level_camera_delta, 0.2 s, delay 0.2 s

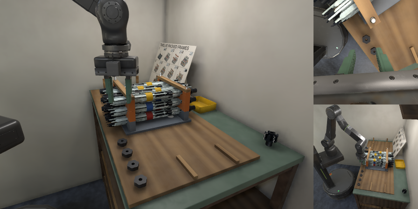R -107 177 488, 0 100 1, 100 0 -7, 42. Base. Camera 343, 0 37 93, 100 -1 0

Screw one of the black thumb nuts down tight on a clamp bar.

R500589487499507500500 B500500500
